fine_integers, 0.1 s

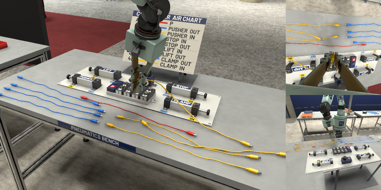R 888 -371 134, 17 22 -96, 13 96 24, 12. Camera 128 -725 567, 80 34 -49, 41 -91 3
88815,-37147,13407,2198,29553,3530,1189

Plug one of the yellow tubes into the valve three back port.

89772,-37133,13625,701,28286,3144,0
